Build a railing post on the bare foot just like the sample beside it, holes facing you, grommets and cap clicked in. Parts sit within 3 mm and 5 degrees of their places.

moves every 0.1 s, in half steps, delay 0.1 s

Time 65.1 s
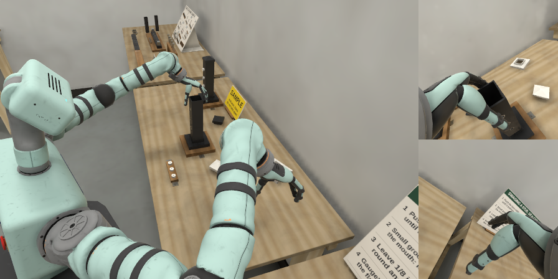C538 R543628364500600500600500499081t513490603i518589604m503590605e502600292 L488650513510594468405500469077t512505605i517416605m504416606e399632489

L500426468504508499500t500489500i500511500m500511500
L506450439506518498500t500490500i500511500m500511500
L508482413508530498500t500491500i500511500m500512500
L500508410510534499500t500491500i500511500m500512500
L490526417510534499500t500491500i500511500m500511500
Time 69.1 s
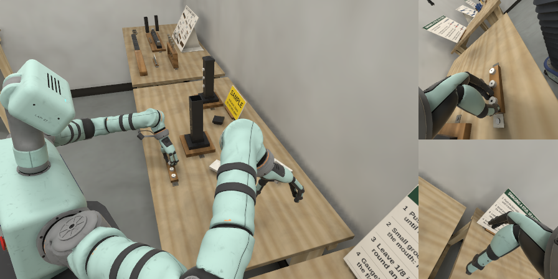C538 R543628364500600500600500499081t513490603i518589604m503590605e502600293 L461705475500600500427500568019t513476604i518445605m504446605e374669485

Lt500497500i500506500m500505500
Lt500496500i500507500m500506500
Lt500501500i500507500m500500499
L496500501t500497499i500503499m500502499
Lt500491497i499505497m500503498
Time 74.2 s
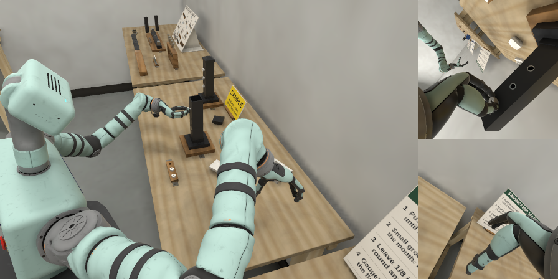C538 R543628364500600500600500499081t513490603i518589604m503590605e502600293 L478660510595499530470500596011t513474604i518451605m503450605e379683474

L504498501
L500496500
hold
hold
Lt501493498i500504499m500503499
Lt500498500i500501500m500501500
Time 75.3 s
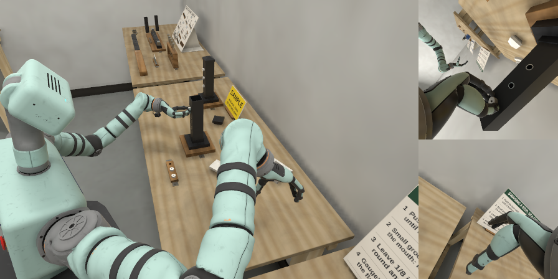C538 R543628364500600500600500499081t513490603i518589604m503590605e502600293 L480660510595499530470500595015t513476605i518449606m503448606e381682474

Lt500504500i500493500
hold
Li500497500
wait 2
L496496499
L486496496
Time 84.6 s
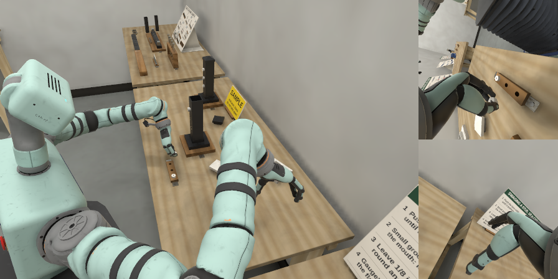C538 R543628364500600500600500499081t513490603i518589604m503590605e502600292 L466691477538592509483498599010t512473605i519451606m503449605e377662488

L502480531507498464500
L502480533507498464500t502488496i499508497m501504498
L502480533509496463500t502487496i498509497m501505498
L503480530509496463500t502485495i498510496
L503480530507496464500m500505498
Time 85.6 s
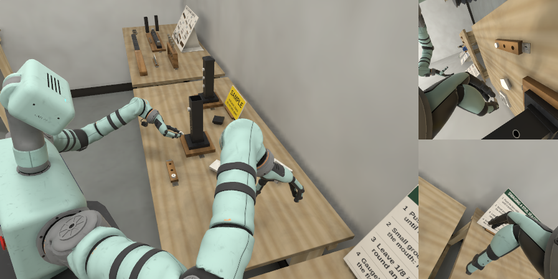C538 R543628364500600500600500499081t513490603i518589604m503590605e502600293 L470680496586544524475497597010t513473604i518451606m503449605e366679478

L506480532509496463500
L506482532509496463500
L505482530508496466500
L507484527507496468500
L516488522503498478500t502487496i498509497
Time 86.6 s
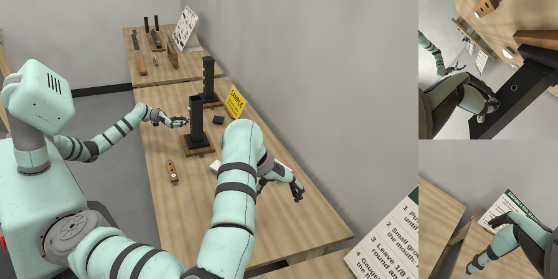C538 R544628364500600500600500499081t513490603i518589604m503590605e502600293 L476672509595500530470500595010t513473605i518451606m503449605e377687470

hold
L500498500
L502498499
L504498501
L504498501
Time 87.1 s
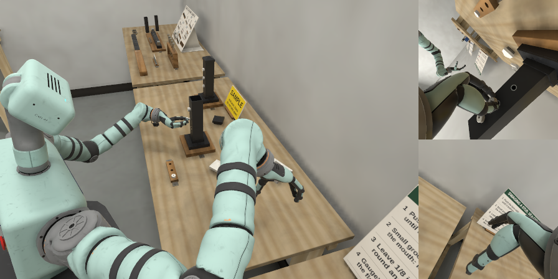C538 R543628364500600500600500499081t513490603i518589604m503590605e502600293 L477673509595500530470500595010t513473605i518451606m503449605e377687470

L506496500
L509496501
L509496501
hold
hold
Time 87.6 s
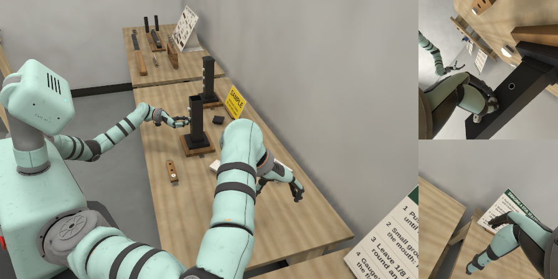C538 R543628364500600500600500499081t513490603i518589604m503590605e502600293 L479673510595500530470500595010t513473605i518452606m503449605e380686471

hold
Lt500494499i499503499m500501500
Lt500499500i500501500m500501500
Lt500501500i500499500m500499500
Lt500501500i500498500m500498500
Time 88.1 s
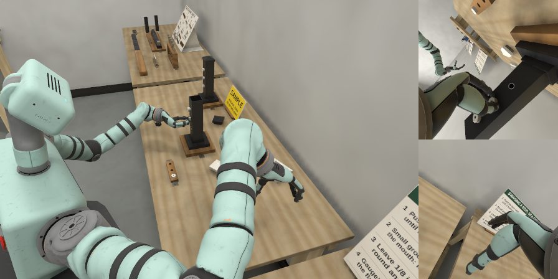C538 R543628364500600500600500499081t513490603i518589604m503590605e502600293 L479673510595500530470500595012t513475605i518451606m503449605e380686471

Lt500502500i500498500m500497500
Lt500502500i500497500m500497500
Lt500506499i500492499m500494500
Lt500504499
L498498501
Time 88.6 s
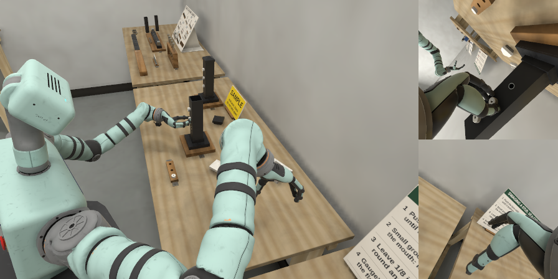C538 R543628364500600500600500499081t513490603i518589604m503590605e502600293 L479673510595500530470500595022t513479605i518445605m503444605e380686471

hold
L493496498
L484492495
L481492493t500495500i499503500m501504500
L489494497
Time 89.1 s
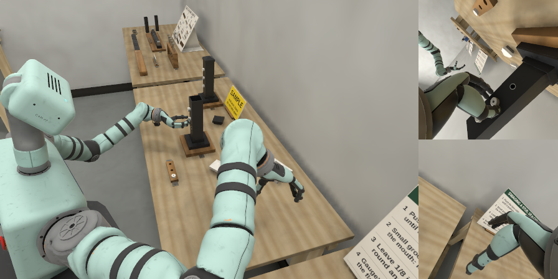C538 R544628364500600500600500499081t513490603i518589604m503590605e502600293 L477672510595500530470500595026t513480604i518441605m503442605e378686470

Li500504500m500504500
Lt500497500i500504500m500504500
Lt499497500m500504500
Li500504500m500505500
Lt500497500i500504500m500505500
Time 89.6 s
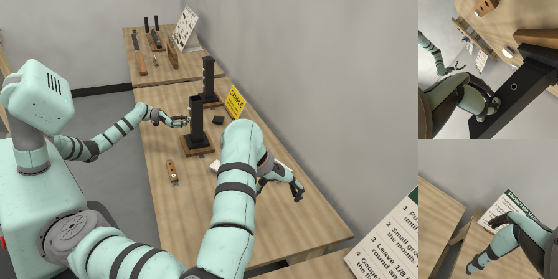C538 R544628364500600500600500499081t513490603i518589604m503590605e502600293 L477672510595500530470500595014t513474604i518447605m504448605e377687470

Lt500497500i500504500m500505500
Lt500497500i500504500m500505500
Lt500497500i500504500m500505500
Lt500496500i500504500m500505500
Li500504500
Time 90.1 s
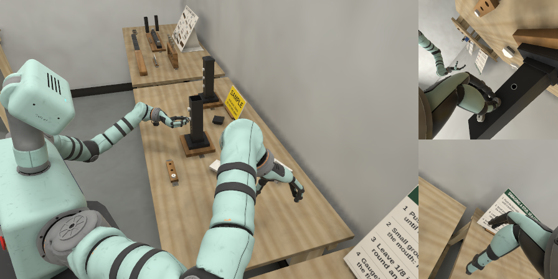C538 R543628364500600500600500499081t513490603i518589604m503590605e502600293 L477672510595500530470500595003t513470604i518453605m504456605e377687470

Lt500496500i500504500
Lt500496500i500504500
L500498500t500496500
L507498502t500498499i500502499m500501499
L511496503t501486494i499510495m500505497
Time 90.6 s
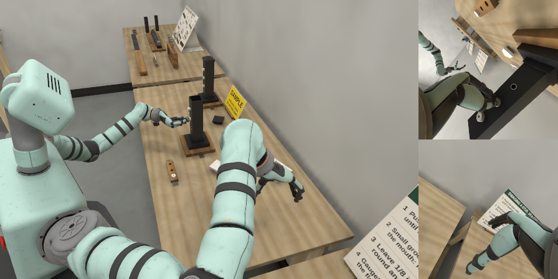C538 R543628364500600500600500499081t513490603i518589604m503590605e502600293 L477672510595500530470500595000t513466605i518457606m504458605e378687470

L511496503t503473486i498519491m501509495
L516496503t505465478i497524486m501512493
L520496504
L522496503m499509494
Lt507471481m500510494
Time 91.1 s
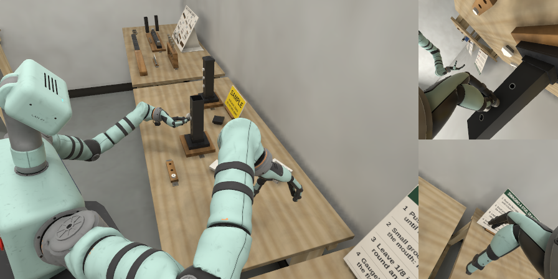C538 R542628364501600500600499499081t513490603i518589604m503590605e502600293 L478672510596500530470500596000t511460602i518462604m504461604e380686471

hold
L517496507
hold
hold
L501496502
R504500501 L484494495
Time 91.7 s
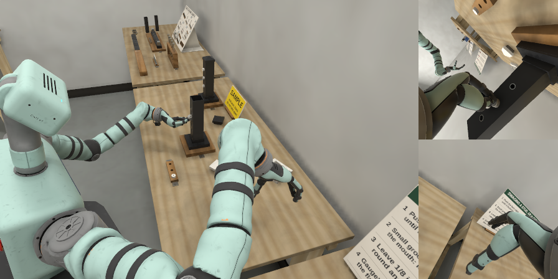C538 R543628364501600500600499499081t513490603i518589604m503590605e502600293 L479672510595500530470500595000t511460602i518462604m504461604e380685471

L467480490
L458458486
L467442490
L489440497
L510458505
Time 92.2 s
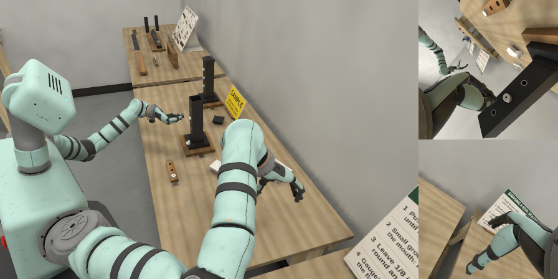C538 R543628364500600500600500499081t513490603i518589604m503590605e502600292 L472665508595500530470500595000t511460602i518462604m504461604e373686472

L521480506
L514492504
Lt505477486i498515491m500508496
L497496499t503484491i499510495m500504498
Lt502492495i500505498m499502499
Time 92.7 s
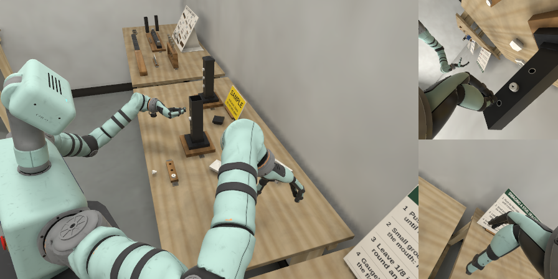C538 R544628364500600500600500499081t513490603i518589604m503590605e502600293 L475660509595500530470500595000t511460602i518462604m504461604e376683474

Lt501500499i501500501m498499501
L502498499t500503500i502498501m499497502
L507498502
L507498502
hold
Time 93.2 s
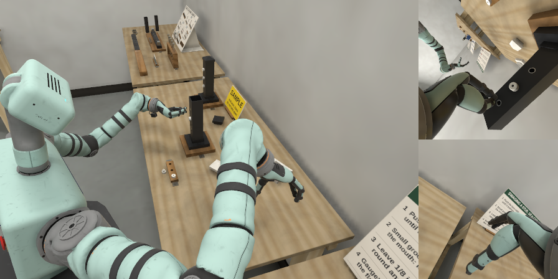C538 R544628364500600500600500499081t513490603i518589604m503590605e502600293 L476660510595500530470500595000t511464602i519458606m503459606e377683474

L504496499i500501500
L509496501m500501500
L514496504t501493497i499506498m500503498
L516496505t500499500i500501500m500501499
L514496504
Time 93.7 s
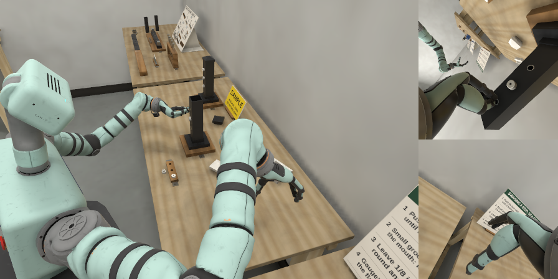C538 R543628364500600500600500499081t513490603i518589604m503590605e502600293 L479660510595500530470500595000t511464602i520459605m503458606e379682475

L514498504
L509498503i499500500
hold
hold
hold
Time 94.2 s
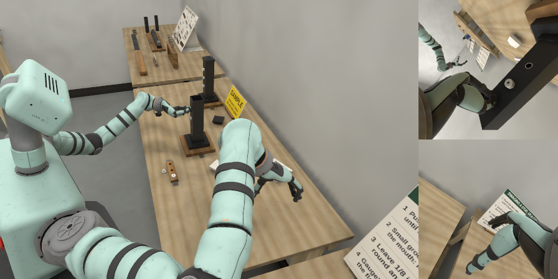C538 R543628364501600500600499499081t513490603i518589604m503590605e502600293 L481660511596500530470500596000t511464603i519459605m503459605e382681475

L504496501
L486496496
L463496489m500501500
L451496484
L453496484
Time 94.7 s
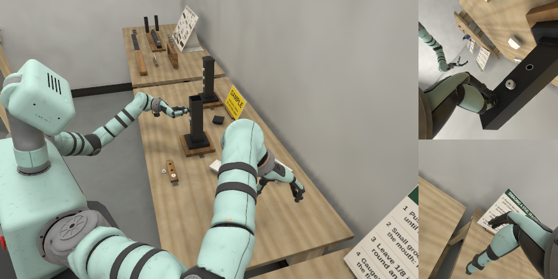C538 R544629364500600500600500499081t513490603i518589604m503590605e502600293 L478660510595500530470500595000t511464602i519459605m502458605e378682475

L470496491m501501500
Lt501499500
Li500501499
hold
Lt501498500
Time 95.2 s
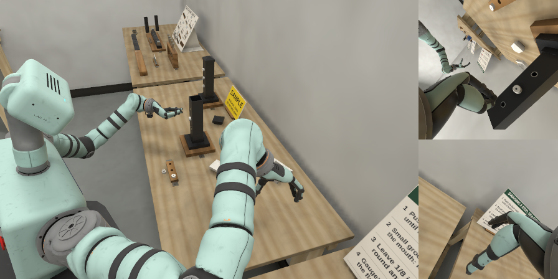C538 R543628364500600500600500499081t513490603i518589604m503590605e502600293 L471660508595500530470500595000t511464603i519459605m503458606e373684474

hold
Lt501499500i500496501
Lt500509502i501487503m501506493
Lt499523503i499469504m501511478
Lt499533502i497459500m501508465
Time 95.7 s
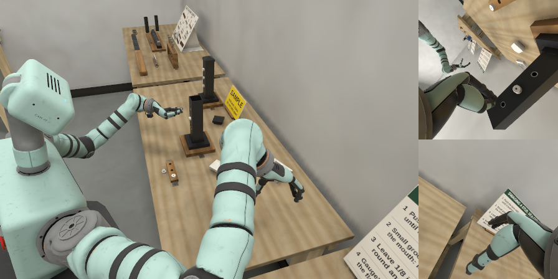C538 R543628364500600500600500499081t513490603i518589604m503590605e502600293 L471660508595500530470500595000t511466603i519458605m504459605e372684474

Lt500532499i498464497m501501467
Lt502525497i496479496
Li497488497
Lt501508498i497494498m500498498
Lt500505499m500498498
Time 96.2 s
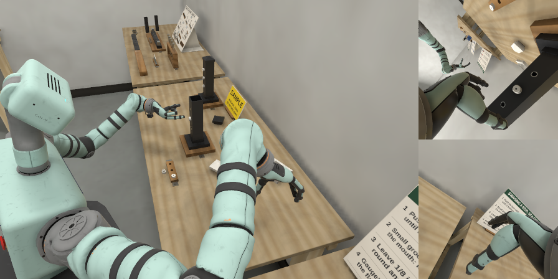C538 R543628364500600500600500499081t513490603i518589604m503590605e502600293 L471660508595500530470500595053t512505604i515413605m505466565e373684474

Lt501503500i499500500m500498497
L496502493499500503500t501491501i499503501m500499498
L489512480495500510500t500483501i499508500
L485524467493500519500t500485501i499512501
L481536454492500528500t500489500i500511500
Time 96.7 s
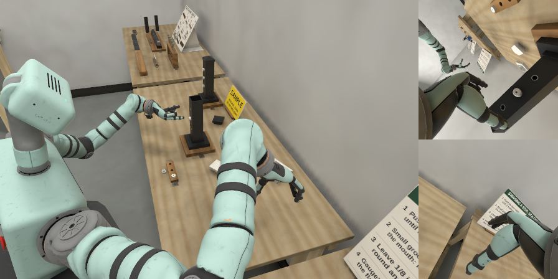C538 R544628364500600500600500499081t513490603i518589604m503590605e502600293 L471661506595504530470501595049t513502605i513416605m505463563e371685473

L478542444490500535500t500488500i500511500
L477544440489502537500t500488500i500511500
L477546442488502535500t500495500i500511500
L477548442488502535500t500498500i500505500
L479548440487502538500t500498500i500505500
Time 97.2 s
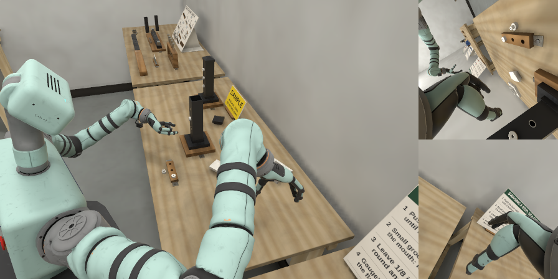C538 R543628364500600500600500499081t513490603i518589604m503590605e502600293 L465674492589535528470500595023t513485605i513434606m505463562e359684474

L479546440487502538500
L477546442489502537500t501495499i501507499
L477546442489500537500t500499500i500501500
L480546443488500535500
L482544445490502533500t500501500
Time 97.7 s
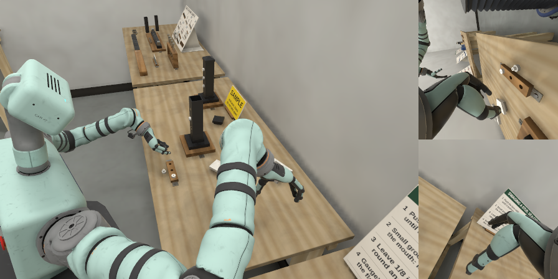C538 R543628364500600500600500499081t513490603i518589604m503590605e502600293 L459689475571567523469500595016t513481604i513441605m505464562e354679478

L485542452490502528500
L488540470493502519500
L494530487497500509500
L496514495
hold
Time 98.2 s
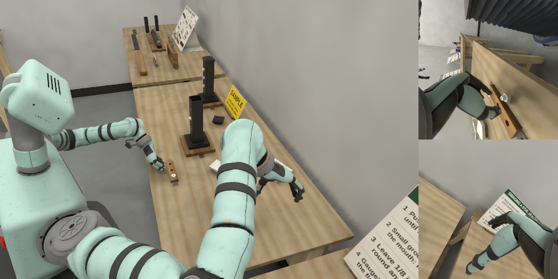C538 R544628364500600500600500499081t513490603i518589604m503590605e502600293 L455702465555582517470500595018t513482604i513439606m505464562e355678478

hold
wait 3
L500498500
hold
hold
L496510501500502500500
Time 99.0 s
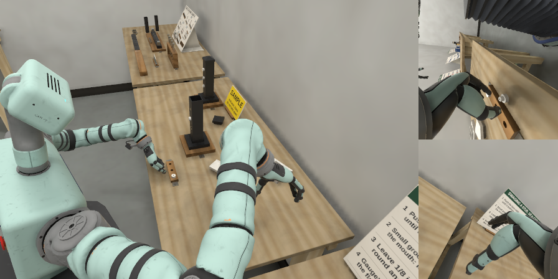C538 R544628364500600500600500499081t513490603i518589604m503590605e502600293 L455702465555582517470500595018t513482604i513439606m505464562e355678478

L494524502
L494526502
L496522501
L497512499
hold
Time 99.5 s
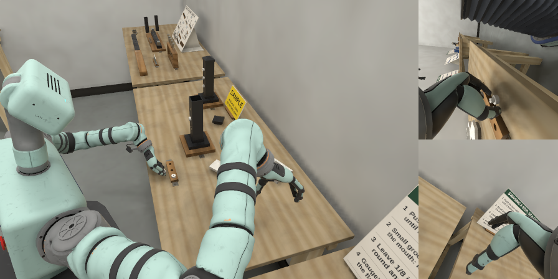C538 R544628364500600500600500499081t513490603i518589604m503590605e502600293 L455708466555582516471500596018t513482604i513439606m505464562e354681476

hold
Lt500498501i500504500
Lt500495500i500506500
Li500506500
Lt500494500i500507500
Li501507500
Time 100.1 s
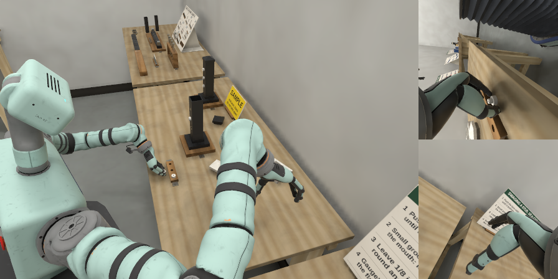C538 R544628364500600500600500499081t513490603i518589604m503590605e502600293 L454709465555582517471500596013t512479605i513443606m505464562e354681476

Lt500496500i501507500
Lt500495500i501508499
Lt500498500
Lt501495499i501508498m500500499
Lt501491497i502511496m500500498
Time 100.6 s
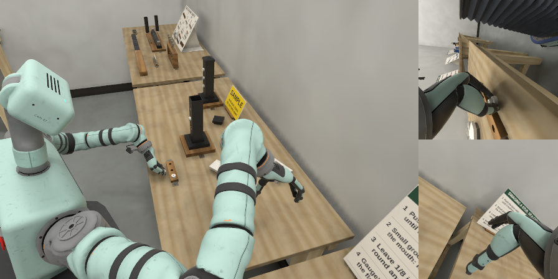C538 R544628364500600500600500499081t513490603i518589604m503590605e502600293 L455708465555582517471500596007t512476605i513448606m505464562e354681476

Lt501487496i502513495m500500497
hold
Lt501487496i502513496m500500497
L498498501
Lt502488497m500500497
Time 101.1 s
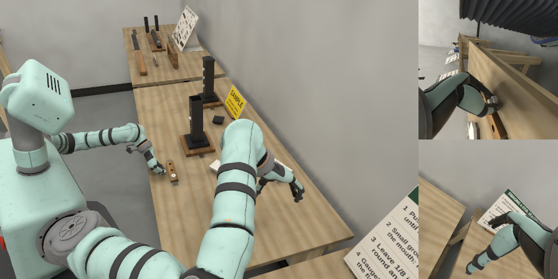C538 R544628364500600500600500499081t513490603i518589604m503590605e502600293 L455708465555582517471500596006t512475605i513450606m505463559e354681476

L498494501
L498472501
L501450502496498501500t502491498i502509497m500500498
L501450508487490506500t501493498i501506498m500500498e512478517
L499464517479482513500
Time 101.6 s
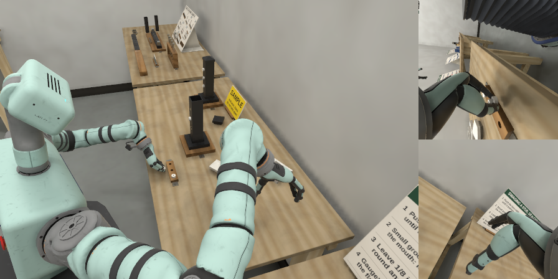C538 R544628364500600500600500499081t513490603i518589604m503590605e502600293 L455703466555582516470501595006t512476605i513450606m505463556e355678478

L498474521475478514500t501492498
L498480521473478515500m500500501
L500480521473478515500
L500482521475476512500
L498482521475476512500
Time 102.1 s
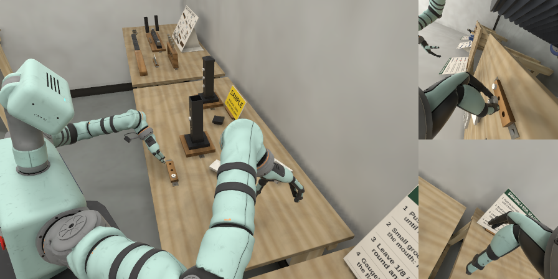C538 R544628364500600500600500499081t513490603i518589604m503590605e502600293 L454697471540591505451517585007t513476605i513450606m505463556e356672483

L497484524473478515500
L499488523473478515500
L499490523473478515500
L497490524473478515500
L497492524475476514500
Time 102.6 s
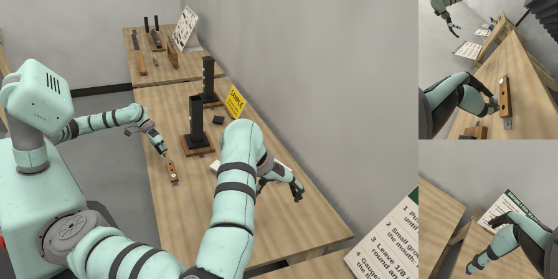C538 R544628364500600500600500499081t513490603i518589604m503590605e502600293 L454694477528595488431528566007t513476605i513450606m505463556e357668485

L500496525475476514500
L498498526475478514500
L498500526473478515500
L498502526473476513500
L498504526475476512500
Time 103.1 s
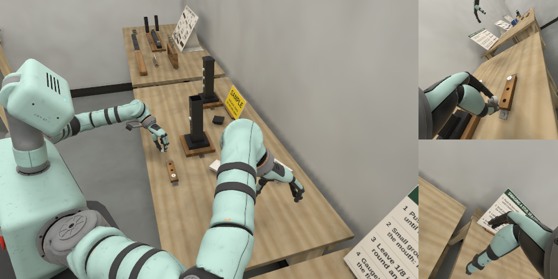C538 R543628364500600500600500499081t513490603i518589604m503590605e502600293 L454693484519593469415531542007t513476605i513450606m505463556e358666487

L497506524475478514500
L497508522473478515500
L497512522473476515500
L498514521475476514500
L498514520475478514500
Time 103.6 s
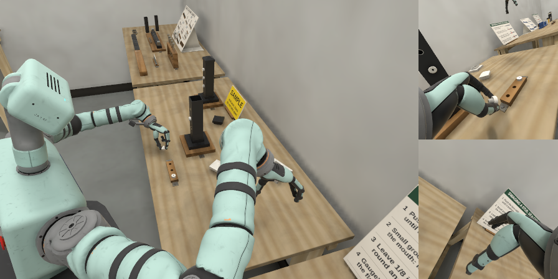C538 R543628364500600500600500499081t513490603i518589604m503590605e502600293 L453696490515585449404525514007t513476605i513450606m505463556e359665487

L496514520473478515500
L496514520473476515500
L496514520475476514500
L496516520475478514500
L497516518477480514500
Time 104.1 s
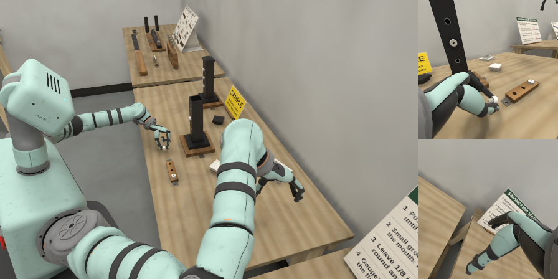C538 R543628364500600500600500499081t513490603i518589604m503590605e502600292 L453700496517572433401512488007t513476605i513450606m505463556e360666487

L498516513481482512500
L498520507487488506500
L499524503
L498520501
L499514498501500502500t501494499i501505499
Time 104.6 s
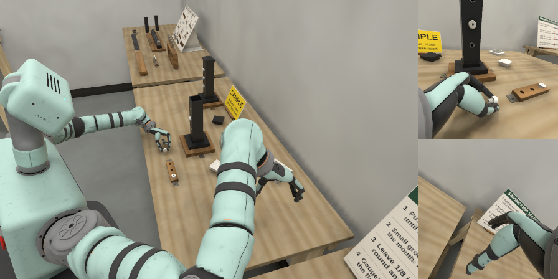C538 R543628364500600500600500499081t513490603i518589604m503590605e502600292 L453706499521562425403501474007t513476605i513450606m505463556e362668486

Lt500498500i500502500
Lt500501500i500499500
L497496499t500502500
Lt500502500i500498500
Lt500502500
